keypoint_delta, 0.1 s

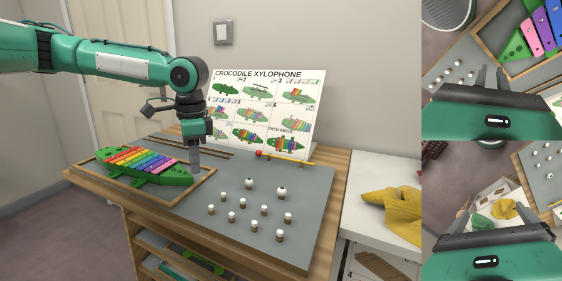R 317 55 213, 0 100 0, -57 0 82, 110. L -47 251 490, 0 100 0, -16 0 99, 23. Base. Camera 336, -1 36 93, 100 4 0

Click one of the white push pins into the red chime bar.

R500500500 L517500488508500500493500499 B500500500
